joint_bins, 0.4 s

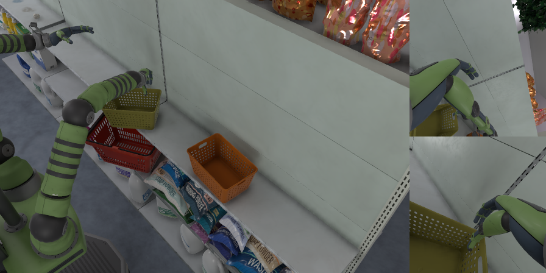R joints -41 50 -20 74 26 13 -32, 765 165 543, 26 19 -95, 77 56 32, 50, tips 15 8 146, 23 73 144, 6 74 144. L joints 29 -1 -1 109 91 59 -26, 591 377 807, 39 -91 11, -92 -38 10, 118, tips 15 27 141, 23 -110 144, 6 -110 144. Torso joints 461. Camera 28 -1091 1658, 46 52 -72, 74 -67 -1

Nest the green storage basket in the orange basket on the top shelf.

122 145 129 103 125 139 134 108 128 128 128 128 128 128 128 128 128 128 128 128 128 128 128 128 255 128 128 128 128 128 128 128 128 128 128
